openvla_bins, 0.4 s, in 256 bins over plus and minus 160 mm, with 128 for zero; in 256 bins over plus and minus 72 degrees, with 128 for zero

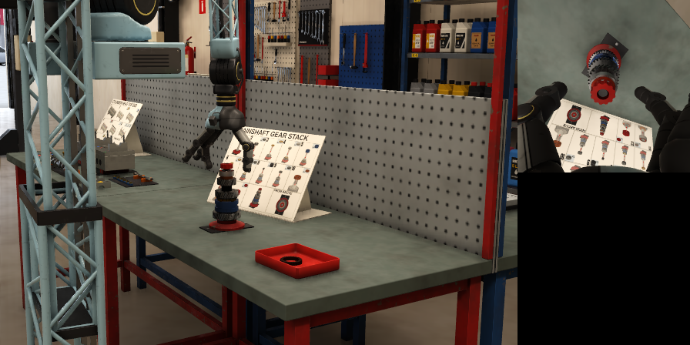R -98 -28 2162, 0 99 16, -90 -7 43, 106, tips 0 -69 176, 30 124 157, 0 59 178, -30 121 160. Camera 544, 1 -99 -17

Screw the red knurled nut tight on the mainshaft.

128 126 127 129 121 127 127 128 137 128 128 128 128 128 117 128 128 128 128
